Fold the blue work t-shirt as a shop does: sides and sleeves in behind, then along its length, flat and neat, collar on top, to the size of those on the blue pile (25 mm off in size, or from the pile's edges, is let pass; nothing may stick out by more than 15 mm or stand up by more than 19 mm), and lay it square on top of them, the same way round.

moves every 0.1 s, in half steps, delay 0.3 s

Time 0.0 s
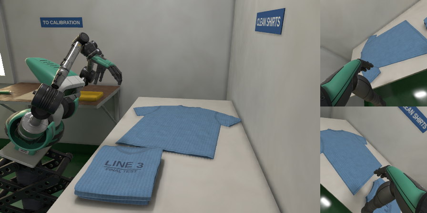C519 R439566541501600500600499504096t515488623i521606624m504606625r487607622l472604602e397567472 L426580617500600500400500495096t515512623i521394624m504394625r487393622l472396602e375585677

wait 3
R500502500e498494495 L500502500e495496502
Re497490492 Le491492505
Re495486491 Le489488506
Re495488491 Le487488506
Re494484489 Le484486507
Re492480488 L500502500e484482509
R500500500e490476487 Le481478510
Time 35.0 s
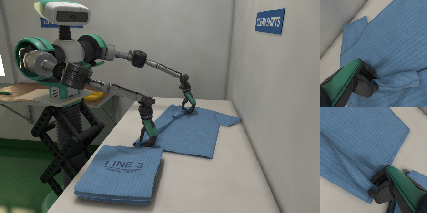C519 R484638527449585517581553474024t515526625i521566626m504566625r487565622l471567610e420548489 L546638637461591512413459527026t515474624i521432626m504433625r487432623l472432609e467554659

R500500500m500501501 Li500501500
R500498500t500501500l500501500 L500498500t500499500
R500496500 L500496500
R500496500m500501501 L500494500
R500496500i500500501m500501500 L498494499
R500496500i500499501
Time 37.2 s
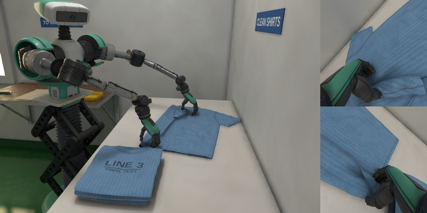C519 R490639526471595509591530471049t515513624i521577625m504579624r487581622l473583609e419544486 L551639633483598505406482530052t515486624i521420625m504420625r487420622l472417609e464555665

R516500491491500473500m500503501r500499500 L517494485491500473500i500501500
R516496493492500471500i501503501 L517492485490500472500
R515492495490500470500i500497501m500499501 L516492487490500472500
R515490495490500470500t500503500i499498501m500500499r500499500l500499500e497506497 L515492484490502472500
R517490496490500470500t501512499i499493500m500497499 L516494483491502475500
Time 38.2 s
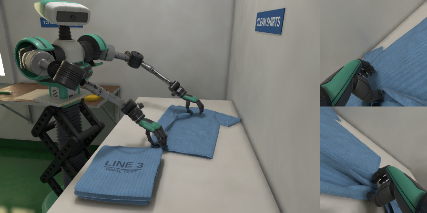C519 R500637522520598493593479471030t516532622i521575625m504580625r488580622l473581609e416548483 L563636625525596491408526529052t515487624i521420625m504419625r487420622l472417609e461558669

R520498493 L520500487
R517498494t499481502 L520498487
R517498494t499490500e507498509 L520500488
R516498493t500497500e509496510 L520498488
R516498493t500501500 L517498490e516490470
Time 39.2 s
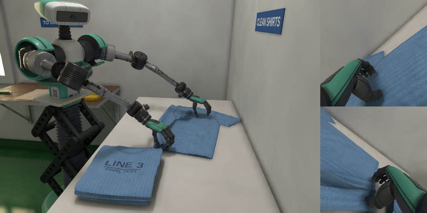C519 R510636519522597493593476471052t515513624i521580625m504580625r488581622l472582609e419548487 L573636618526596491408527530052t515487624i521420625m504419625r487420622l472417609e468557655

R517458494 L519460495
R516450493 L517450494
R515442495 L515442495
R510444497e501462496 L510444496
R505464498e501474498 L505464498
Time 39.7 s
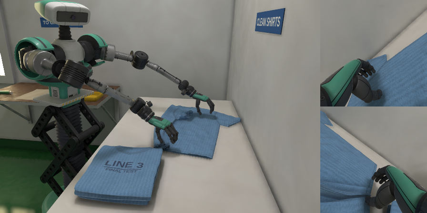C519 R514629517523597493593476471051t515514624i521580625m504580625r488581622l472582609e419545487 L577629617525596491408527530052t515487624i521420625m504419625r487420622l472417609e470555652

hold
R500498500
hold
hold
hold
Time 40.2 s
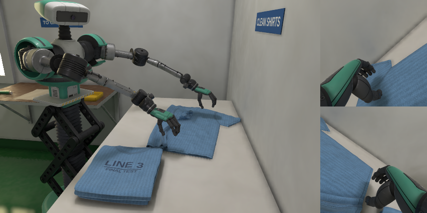C519 R515621517523597493593476471051t515514624i521580625m504580625r488581622l472583609e419540486 L579621616526596491408527530052t515487624i521420625m504419625r487420622l472417609e470551654

R495500502t500506500i500495500m500495500r500494500l500495500 L487496512502500501500t500494500i500505500m500505500r500506500l500507500
R489498506501502503500t500511500i500489500m500489500r500489500l500490500 L473494524501500503500t500489500i500511500m500511500r500511500l500513500
R484498509t500512500i500488500m500488500r500488500l500489500 L462490536502500505500t500488500i500512500m500512500r500513500l500513500
R480496512502500505500t500507500r500493500 L453490542501500507500t500490500i500510500m500511500r500506500l500506500
R476500512501500507500t501508498i500496499m500498499r500494500l500494500 L444490549503500510500t500494499i500503499m500501499r500504500l500503500
R475500514501500507500t501500500i500498500m500498500r500498500l500498500 L438492553503500510500t499501500i500501500m500501500r500503500l500502500
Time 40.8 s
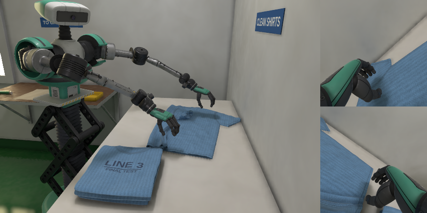C519 R514621518522597493593477470037t515521625i521572625m504573625r488573622l472575609e419539486 L575621619525597492408526530037t515479624i521427625m504427625r487428622l472427609e468548661

R473502513503500508500t500501500m500499500r500497500l500497500 L433494559503500510500t499498500i500502500m500502500e455476570
R473502515503500508500t501512497i500494499m500496499e498488495 L429496564503500510500t501490497i500506499m500504499e450478566
R471506514503500508500t500501500i500499500m500499500 L426498565504500512500t500500501i500501500m500501500
R472504517503500508500t500504499i500497499m500499500 L424500566504500512500t500497500i500501500m500501500
R471508514503500510500t501511496i500493498m500496499 L426506567504500512500t501489497i500506499m500503500
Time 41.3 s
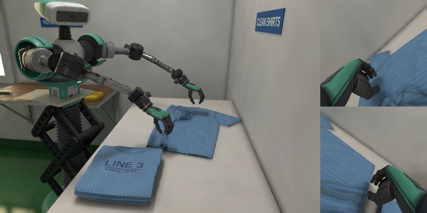C519 R508621521516599495594483470024t515527624i521566625m504567625r488566622l472568609e417538484 L560619633518598495406518530023t515473624i521434625m504434625r487435622l472432609e457543679

R473508515503500510500t500499500i500501500m500500501 L428508566504500512500t500498500i500500501m500501500
R473510513501500507500t500505499i500498500m500499500 L432510561503500510500t500505501i500498501
R475510514501500507500t499490503i500505502m500502501 L437512556503500510500
R478510511501500507500 L443514551503500510500i500498500
R482508508502500505500e500496500 L452512543503500508500
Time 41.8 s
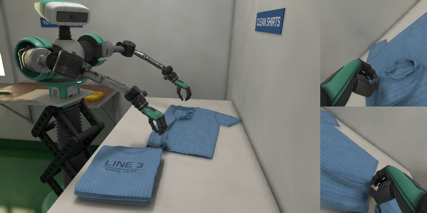C519 R500623525509600497595491469011t516537622i521561624m504564625r488565622l472567609e417537483 L540620650508600498405508530011t516464623i521439625m504436625r487435622l472432609e441541692

R484508507502500505500 L460510536501500507500
R489506506 L467510528
R494504504501500503500 L481506516501500503500
L493502506
hold
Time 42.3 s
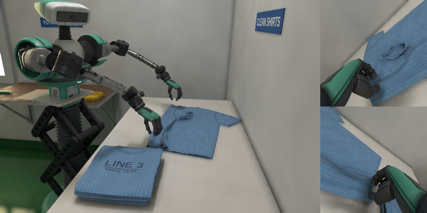C519 R495626527504600499595496469020t515529624i521564625m504565625r488565622l472567609e417537483 L527623662502600500405502530020t515471624i521435625m504436625r487435622l472432609e431540698

hold
R500508500 L503510499
R500516500 L503520499
R500524500 L504530500
R503528499 L504536500500502500500
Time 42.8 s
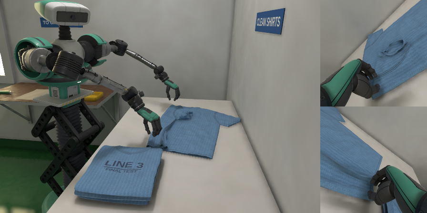C519 R494626528503600499595497469020t515529624i521564625m504565625r488565622l472567609e417537483 L525624663501600500405501530021t515471624i521435625m504436625r487435622l472432609e431540698

R500532500 L505540498
R500530500 L505540498
R500526500 L504534500
R500520500e505508509 L504526500
R500512500 L502514501
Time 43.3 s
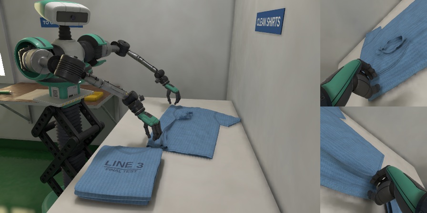C519 R495633528503600499595497469021t515529624i521564625m504565625r488565622l472567609e417542484 L527633663501600500405501531021t515471624i521435625m504436625r487435622l472432609e436542695

hold
hold
hold
hold
hold
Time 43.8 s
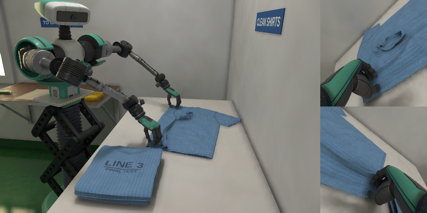C519 R495637528503600499595497469021t515529624i521564625m504565625r488565622l472567609e418544486 L527638663501600500405501531021t515471624i521435625m504436625r487435622l472432609e439542694

L500500500
R500502500 L498502499
L498504499
R500504500
L500504500
R500504500 L500504500
L500504500
R498502499 L500504500
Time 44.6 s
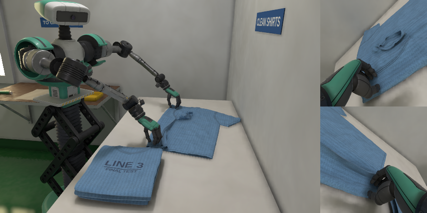C519 R495638528503600499595497469021t515529624i521564625m504565625r488565622l472567609e418544486 L527638663501600500405501531021t515471624i521435625m504436625r487435622l472432609e439542694

R498502499
R500504500 L500502500
R500504500 L500504500
R500504500
L500502500
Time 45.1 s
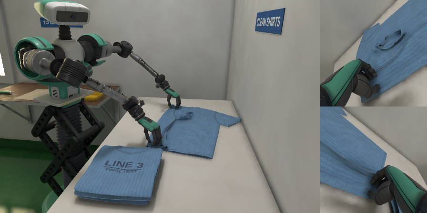C519 R495639528503600499595497469021t515529624i521564625m504565625r488565622l472567609e418545486 L527639663501600500405501531021t515471624i521435625m504436625r487435622l472432609e439543693

hold
hold
L500502500t499500500
R500502500
R500504500 L498504499
hold
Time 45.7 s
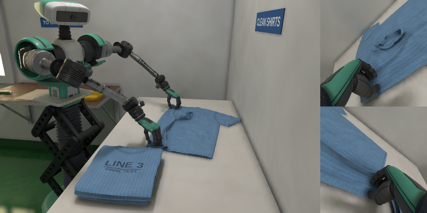C519 R495639528503600499595497469021t515529624i521564625m504565625r488565622l472567609e418545486 L527640663501600500405501531021t515471624i521435625m504436625r487435622l472432609e440543693

R500502500
R500502500 Lt500500501
R500502500
hold
hold
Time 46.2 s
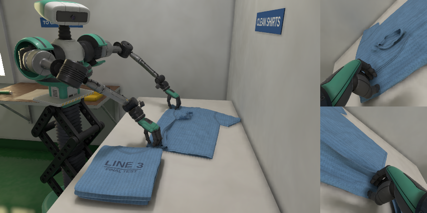C519 R495640528503600499595497469021t515529624i521564625m504565625r488565622l472567609e418546486 L527640663501600500405501531020t515471624i521435625m504436625r487435622l472432609e440543693

Rt500500501
hold
R498502499 L499504502
R495502502
R490502503 L497504501t500500499
R488502504 L495504502
R485502505 L495502502
R483502506m500499500 L495502502t500501500
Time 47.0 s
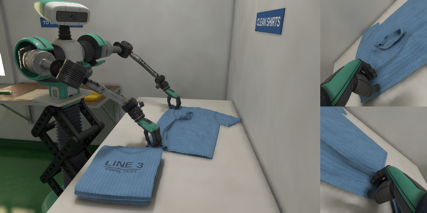C519 R494640528503600499595497469020t515529625i521565626m504565625r488565622l472567609e418546486 L527640663501600500405501531020t515471625i521435625m504436625r487435622l472432609e440543693

R483502506t499499499 L494504504
R481504503 L494504504t500502501m500500501
R481504505t499498499 L492502503
R478502506i501500500 L492504503499500502500
R478502506t500498500 L492504503
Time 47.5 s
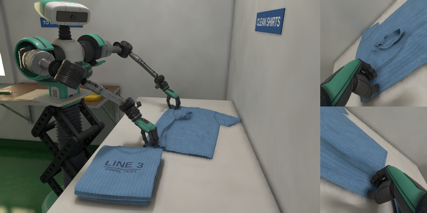C519 R490641529503600499595497469020t515530624i521565626m504565625r488565622l472567609e417546484 L526640663501600500405501531020t515470624i521435625m504435625r487435622l472432609e439543693

R478504506t500499501 L491504505
R478504506t500501500i500497499r500496500l500496500 L491504505t501503500
R479504504t501506499i499495499m500498500r500494500l500494500 L492504503
R481504505t501509498i499494498m500497499l500494500 L492504503t500503500
R481502505t501507498 L492504503
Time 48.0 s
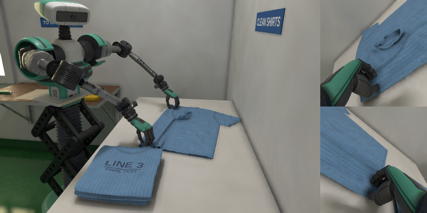C519 R484641530503600499595497469021t515528624i521565625m504564625r488564622l472566609e415546482 L525640664501600500405501531020t515470624i521435625m504435626r487435622l472432609e438542694

R481502505t500502500i500497500m500499500r500498500
R483502504t500498501i500500501l500499500 L494504504
R487504506t499497501 L494504504t500501501m500500499
R488504504r500498500l500498500 L494504504
R490504503t499498501 L495504502
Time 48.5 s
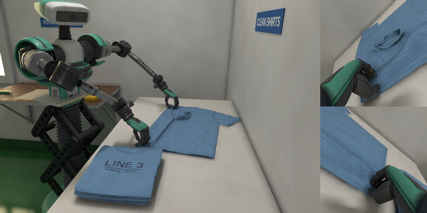C519 R480641531503600499595497469011t516535623i521560625m504562625r488558622l472560609e414547481 L523640664501600500405501531021t515472624i521435625m504435626r487435622l472432609e437542695

Lt499502501i500501500
Rt500498500
Rt500499500r500499500 Lm499500500
Rl500499500
R496504500 L494504504m500500501
R492502503499498502500 L490504504
R490504504t500499500 L484504507500498500500t500503500
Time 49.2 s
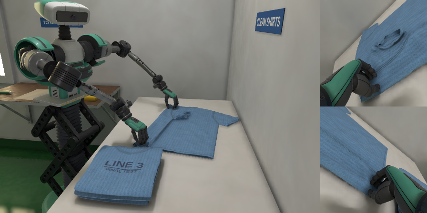C519 R478641532503600499595497469014t515532624i521561625m504562625r488556622l472558609e413547480 L523640664501600500405501531020t515470625i521435625m504435625r487435622l472432609e436542695

R490504504 L480504507
R487502506502498501500 L477504510500498500500
R484502507 L475504509t500503500
R484504507500498500500 L474504511500498500500
R483504506499496502500 L471504512499496502500i500501500
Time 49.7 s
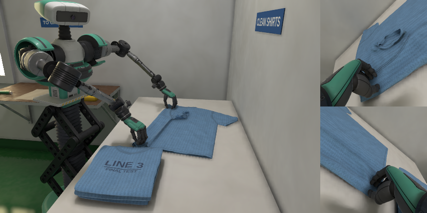C519 R476641533503600499595497470015t516532624i521561625m504562625r488556622l472557609e413547480 L520640665501600500405501530021t515471624i521435625m504435626r487435622l472432609e433541697

R483504506 L469504513
R480504507 L467504513
R479504509500498500500 L464504514500498500500
R477504508500496500500 L462504513500496500500
R477504508 L460504514m500501500
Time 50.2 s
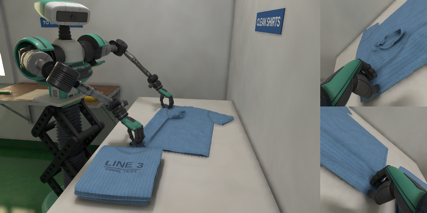C519 R472641534503600499596497472015t515531624i521561625m504562625r488556622l472557609e412547478 L513640668501600499404501528021t515472624i521435626m504435626r487435622l472432609e428540699

R477504510501496503500 L462504515501496503500
R477504510 L462504515501496503500m500501499
R475504509500496500500 L460504514499496502500
R475504507500496500500 L459504516500496500500
R475504509 L459504516500496500500
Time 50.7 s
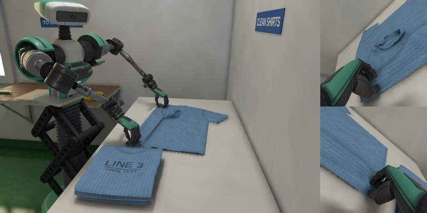C519 R467641536503600500597497475015t515531624i521561625m504562625r488556622l472557609e410548477 L504641671501600500403501525021t515472624i521436626m504435626r487435622l472432609e420538701

R477504510499496502500 L458504513
R477504510 L460504514499496502500t499501501m500499501
R477504510499496502500 L462504515
R477504510 L462504515500496500500
R477504508502496501500 L462504515i500500499
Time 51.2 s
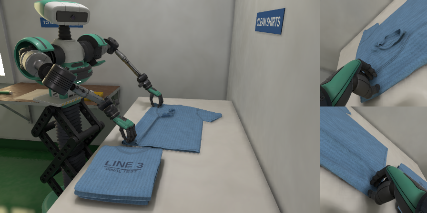C519 R461641539503600499598497478015t515531624i521561625m504562625r488556622l472557609e409549476 L494641674501600500403501523021t515472624i521436626m504436625r487435622l472432609e410537703

R477504508 L462504513501496503500
R479504509 L464504514t500503500
R482504508499498502500 L467504513500498500500
R482504508499496502500 L471504512500498500500
R482504508 L472504510t500503501
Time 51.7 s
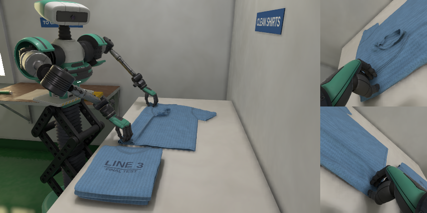C519 R456641541503600500598497480015t515531624i521561625m504562625r488556622l472557609e408550475 L485641677501600500402501520020t515470625i521435625m504435626r487435622l472432609e402536704

R484504507500498500500 L475504509499496502500i500500501
R487504506 L477504508t500503501m500501500
R487504506499498502500 L479504509m500501499
R490504504499498502500 L480504507
R492504503 L484504507500498500500t500504500
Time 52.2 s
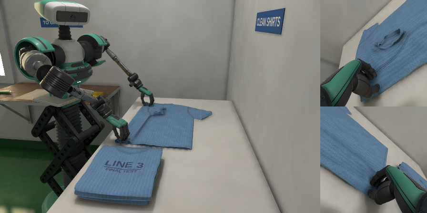C519 R452641542503600500598497482015t515531624i521561625m504562625r488556622l472557609e407551475 L478641680501600500402501518021t515471625i521435625m504435626r487435622l472432609e395535703

hold
hold
R497504501
Lm501500501
L500496500500500500500t500510501i500493500m501493501r500493500l500494500
